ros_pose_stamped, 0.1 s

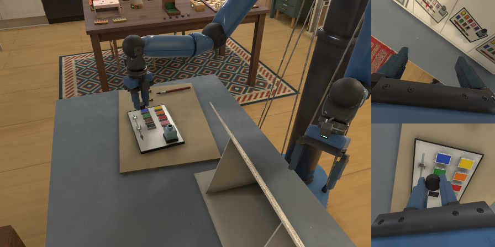R 654 -224 904, 0 -1 -100, -98 -17 0, 28. L 435 353 929, 47 18 -87, 17 -98 -11, 94. Base. Camera 981 619 1505, -41 -67 -62, -85 53 -1
right_pose: {position: {x: 0.6541, y: -0.2245, z: 0.9038}, orientation: {x: 0.766, y: -0.642, z: 0.002, w: 0.002}}
right_gripper: {position: 0.0277}
left_pose: {position: {x: 0.4355, y: 0.3528, z: 0.9288}, orientation: {x: -0.963, y: -0.071, z: -0.247, w: 0.075}}
left_gripper: {position: 0.0940}
base: {forward: 0.0000, left: 0.0000, turn_left: 0.000}

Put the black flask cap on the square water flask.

right_pose: {position: {x: 0.6450, y: -0.1758, z: 0.9154}, orientation: {x: 0.855, y: -0.518, z: 0.000, w: -0.002}}
right_gripper: {position: 0.0011}
left_pose: {position: {x: 0.4353, y: 0.3526, z: 0.9289}, orientation: {x: -0.963, y: -0.071, z: -0.247, w: 0.074}}
